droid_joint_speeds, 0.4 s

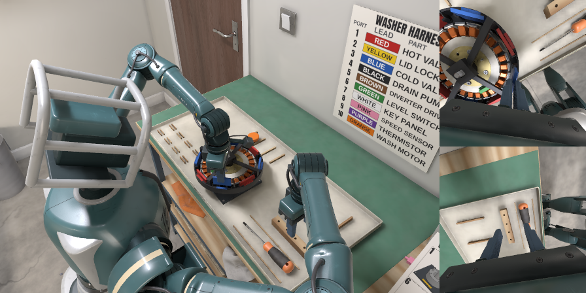R joints 128 53 -116 112 -67 86 -37, 407 -233 156, 0 1 -100, -100 -1 0, 46. L joints 123 23 -109 115 -64 74 38, 354 45 127, 0 0 -100, -71 -71 0, 5. Torso joints 334. Base. Camera 19 -561 878, 36 65 -67, 83 -55 -7

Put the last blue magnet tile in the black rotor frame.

[0.00, 0.00, 0.00, 0.00, 0.00, 0.00, 0.00, 0.58, -0.03, 0.00, -0.03, 0.02, -0.05, -0.04, 0.04, 1.00, 0.000, 0.000, 0.000, 0.000]
